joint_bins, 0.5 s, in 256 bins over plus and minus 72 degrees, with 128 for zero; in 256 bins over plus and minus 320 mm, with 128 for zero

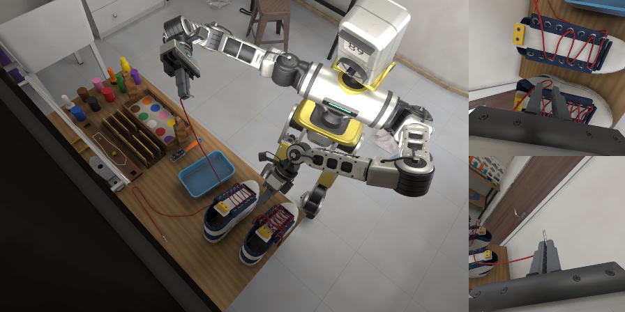R joints 89 91 -48 100 132 -51 -85, 443 -367 1303, 79 60 -10, 37 -34 86, 3. L joints 112 2 -111 102 68 -63 6, 462 -89 959, 58 -18 -79, -77 18 -61, 18. Torso joints 372. Base. Camera 823 -51 1859, -45 -19 -87, -48 88 5

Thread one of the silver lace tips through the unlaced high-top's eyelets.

125 137 98 147 121 144 129 0 128 128 128 128 128 128 128 42 128 128 128 128
